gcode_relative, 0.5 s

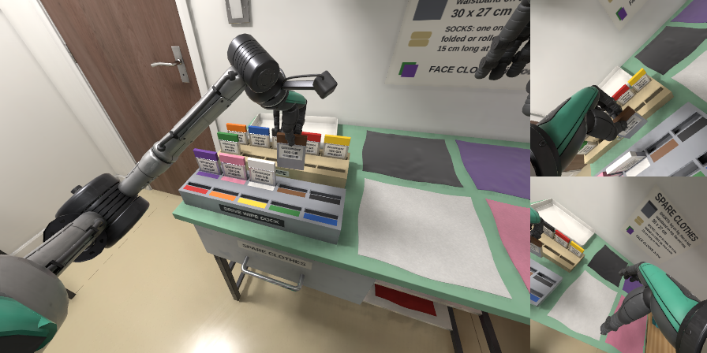R 512 -146 1129, 0 0 -100, 100 0 0, 96, tips 15 -12 123, 21 106 124, 4 106 125, -13 107 122, -28 104 102. L 598 131 969, 9 0 -100, -98 17 -8, 3, tips 16 -35 124, 20 -55 126, 5 -52 124, -12 -49 121, -28 -50 110. Base. Head 20 30. Camera 177 30 1230, 69 30 -66, 33 -94 -7

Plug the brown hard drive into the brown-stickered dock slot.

T2 G91 G1 X-40.3 Y-13.8 Z-10.3 A0.0 B0.0 C0.0 S0.0
